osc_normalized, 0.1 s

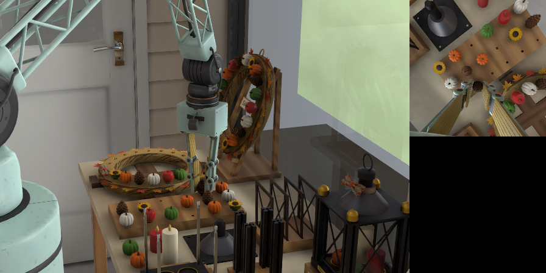R 562 -593 63, -1 0 -100, 71 71 0, 29. Base. Camera -1123 -53 858, 89 -29 -35, -31 -95 1

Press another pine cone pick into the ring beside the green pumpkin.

[0.014, 0.001, 0.111, 0.000, 0.000, 0.000, 1.00, 0.000, 0.000, 0.000]
